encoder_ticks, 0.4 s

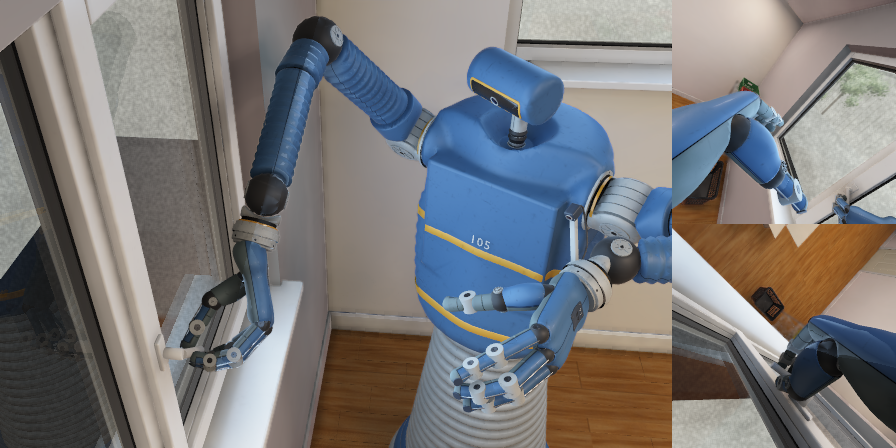R joints 144 11 26 86 -47 -19 -84, 903 -176 1367, 86 -31 -39, 1 80 -60, 9, tips 27 61 196, 38 96 202, 6 96 201, -22 93 194. L joints 151 68 46 128 42 39 -28, 707 262 1506, 59 -75 -30, -80 -60 -7, 154, tips 26 17 196, 37 -167 198, 7 -168 200, -22 -169 194. Torso joints 397. Camera 1462 645 2359, -61 -52 -60, -63 77 -2
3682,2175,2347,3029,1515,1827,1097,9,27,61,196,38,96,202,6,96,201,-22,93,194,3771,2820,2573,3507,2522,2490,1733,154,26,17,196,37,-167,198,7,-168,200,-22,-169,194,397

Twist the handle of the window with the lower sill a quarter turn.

3613,2171,2473,2794,1605,1431,899,0,30,90,184,36,68,191,7,84,195,-22,89,192,3773,2822,2572,3508,2525,2490,1730,154,26,17,196,37,-167,199,7,-168,200,-22,-169,194,397
